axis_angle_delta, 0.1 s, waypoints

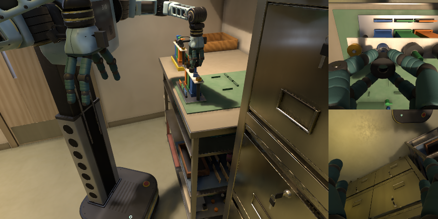R 303 -329 1209, 0 0 -100, 0 100 0, 112, tips 19 -66 131, 19 66 131, -19 66 131, -19 -66 131. L 428 294 1060, 0 0 -100, -44 90 0, 12, tips 19 13 130, 19 -15 130, -19 -14 130, -19 13 131. Base. Camera 605 -694 1402, -29 80 -52, 95 31 -6

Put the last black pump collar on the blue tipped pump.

right position: 0.0 0.0 0.0
left position: -0.1 0.1 -0.4; rotation: -0.06 -0.11 -0.99 0.6; gripper: 0.0; thumb: -0.1 -0.8 -0.3; index: 0.1 1.0 -0.4; middle: 0.1 1.2 -0.5; ring: 0.1 -1.2 -0.5
base: 0.0 0.0 0.0
